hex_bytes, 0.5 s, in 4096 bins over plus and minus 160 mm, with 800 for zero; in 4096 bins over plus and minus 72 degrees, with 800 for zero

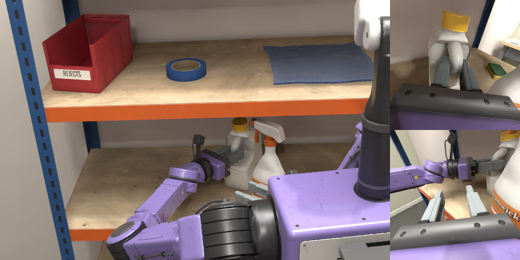R 85 836 1200, -74 5 67, 67 0 74, 45. L 69 834 1400, 71 4 70, 70 0 -71, 24. Camera 1807, -3 47 88, 100 6 0

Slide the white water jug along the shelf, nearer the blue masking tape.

8008057FE7FF8008008597CA77F46AA467F57E3CE5
